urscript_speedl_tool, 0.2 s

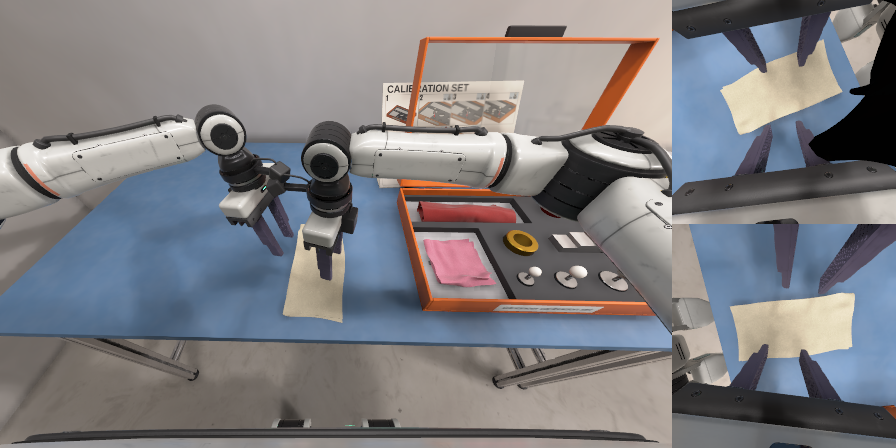R -10 413 265, 0 100 0, 29 0 96, 58. L -123 407 314, 18 98 -4, -30 1 -95, 44. Base. Head 0 48. Camera 472, 0 74 67, 100 0 0

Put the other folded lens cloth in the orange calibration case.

speedl(in_tool([0.004, 0.053, 0.018, -0.04, 0.00, -0.62]), a=5) # right
rq_move(140) # right
speedl(in_tool([0.033, 0.040, 0.016, 0.09, 0.15, -0.58]), a=5) # left
rq_move(167) # left
set_base([0.000, 0.000, 0.00])
set_head([0.00, 0.00])
